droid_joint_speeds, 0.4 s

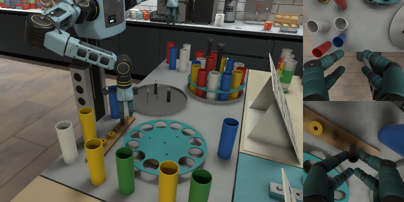R joints 49 83 -76 112 -105 67 89, 374 -386 66, 0 0 -100, -52 85 0, 12, tips 19 -15 130, 19 14 130, -19 7 128, -19 -8 128. L joints 111 77 -90 130 -73 102 -36, 350 273 332, 0 0 -100, 0 -100 0, 34, tips 19 25 131, 19 -25 131, -19 -25 131, -19 25 131. Torso joints 758. Base. Camera 782 -1092 593, -33 80 -50, 92 39 0

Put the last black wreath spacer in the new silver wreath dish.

[0.19, 0.19, 0.21, 0.24, 0.24, 0.34, -0.02, 1.00, 0.000, -0.001, 0.001, 0.000, 0.002, 0.002, 0.000, 0.003, 0.002, 0.000, -0.002, 0.002, 0.00, 0.00, 0.00, 0.00, 0.00, 0.00, 0.00, 0.69, 0.000, 0.000, 0.000, 0.000, 0.000, 0.000, 0.000, 0.000, 0.000, 0.000, 0.000, 0.000, 0.000, 0.000, 0.000, 0.000]
